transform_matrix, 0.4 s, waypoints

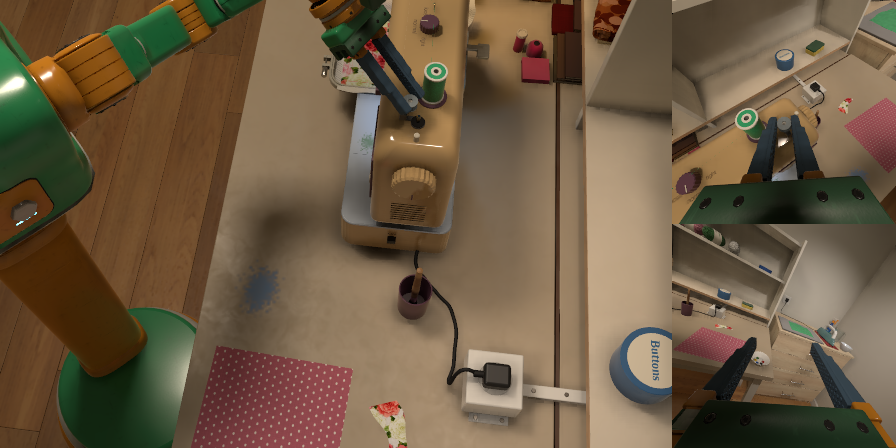R 234 -247 324, 84 54 -7, 53 -77 35, 80. L 239 518 350, 73 18 -66, 25 -97 0, 19. Camera 678 64 1236, -36 27 -90, 61 79 -1
right matrix: -0.137 0.529 0.838 0.234 0.334 -0.772 0.542 -0.247 0.933 0.353 -0.071 0.324; gripper: 0.080
left matrix: 0.641 0.246 0.728 0.239 0.162 -0.969 0.184 0.518 0.751 0.000 -0.661 0.350; gripper: 0.019

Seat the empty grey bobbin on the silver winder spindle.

right matrix: -0.136 0.529 0.838 0.233 0.333 -0.772 0.542 -0.247 0.933 0.352 -0.071 0.324
left matrix: 0.634 0.240 0.735 0.255 0.158 -0.971 0.180 0.521 0.757 0.002 -0.654 0.343; gripper: 0.000
